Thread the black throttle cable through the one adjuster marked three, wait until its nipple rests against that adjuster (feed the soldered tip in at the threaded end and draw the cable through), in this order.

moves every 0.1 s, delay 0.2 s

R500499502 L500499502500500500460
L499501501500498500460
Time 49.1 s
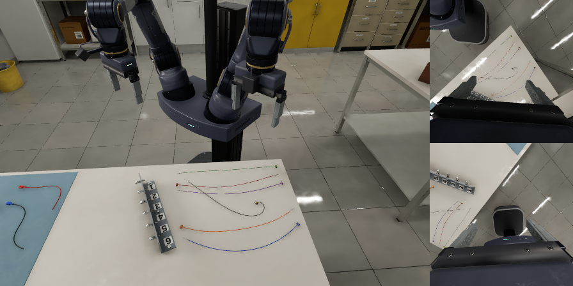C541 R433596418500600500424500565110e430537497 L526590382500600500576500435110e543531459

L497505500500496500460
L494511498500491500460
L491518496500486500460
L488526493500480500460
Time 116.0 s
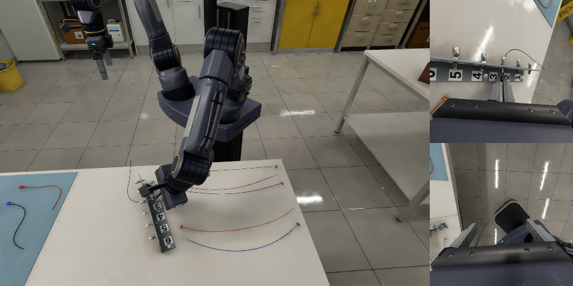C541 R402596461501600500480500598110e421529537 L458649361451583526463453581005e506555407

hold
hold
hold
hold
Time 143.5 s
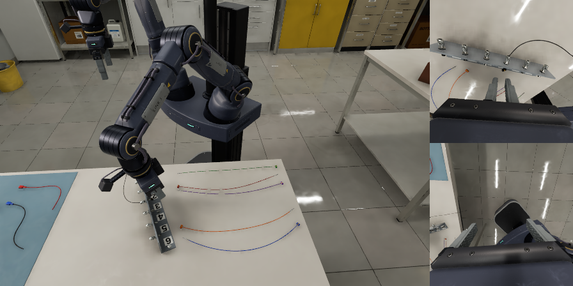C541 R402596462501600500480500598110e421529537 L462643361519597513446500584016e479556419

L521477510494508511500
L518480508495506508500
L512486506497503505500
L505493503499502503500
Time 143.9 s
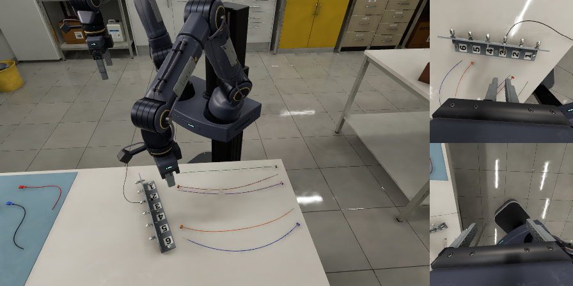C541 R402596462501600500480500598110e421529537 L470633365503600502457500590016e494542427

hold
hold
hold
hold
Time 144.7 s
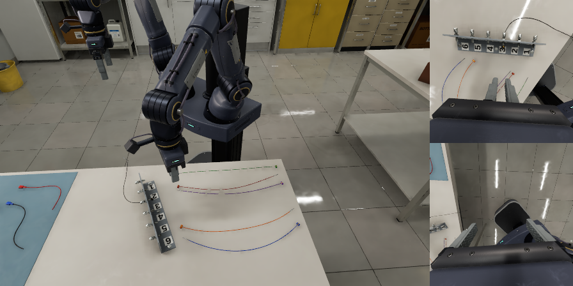C541 R402596461501600500480500598110e421529537 L472631365500600500459500591016e500538430

hold
hold
hold
hold
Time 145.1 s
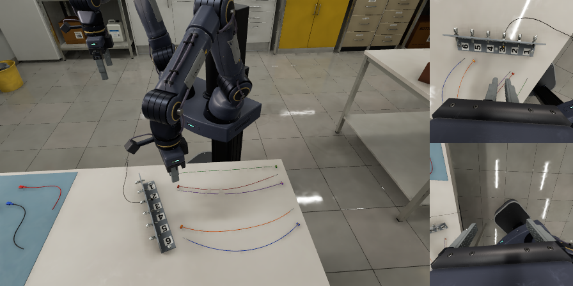C541 R402596462501600500480500598110e421529537 L472631365500600500459500591016e500538430

hold
hold
hold
hold
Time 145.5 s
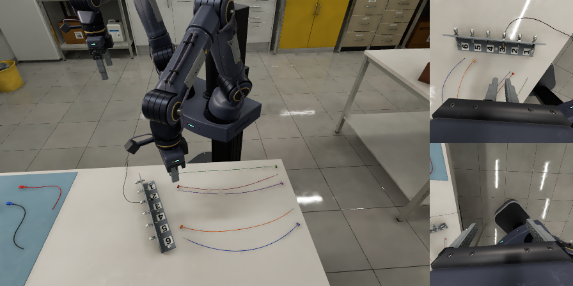C541 R402596462501600500480500598110e421529537 L472631365500600500459500591016e500538430

hold
hold
hold
hold
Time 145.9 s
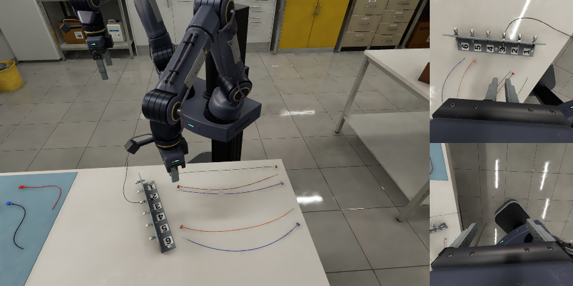C541 R402596462501600500480500598110e421529537 L472631365500600500459500591016e500538430

done
